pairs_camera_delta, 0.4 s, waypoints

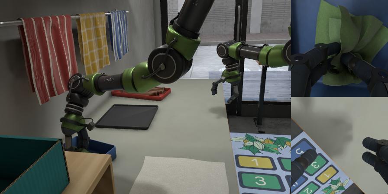R 381 -5 1258, -22 81 55, -71 -51 48, 65, tips 0 -42 145, 12 41 147, -12 41 147. L -236 196 896, 7 93 35, -47 34 -81, 0, tips 0 8 146, 12 -7 148, -12 -7 147. Base. Camera 515, -6 -94 -33

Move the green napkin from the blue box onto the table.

R: position x=+0 y=+0 z=+0 grip=+1 thumb thumb_x=+0 thumb_y=+0 thumb_z=+0 index index_x=+0 index_y=+0 index_z=+0 middle middle_x=+0 middle_y=+0 middle_z=+0 | L: position x=-16 y=-52 z=-48 rotation rx=+14.9 ry=+1.6 rz=-7.9 thumb thumb_x=+0 thumb_y=-12 thumb_z=-6 index index_x=+0 index_y=+11 index_z=-4 middle middle_x=+0 middle_y=+10 middle_z=-4 | base forward=+0 left=+0 turn_left=+0.0
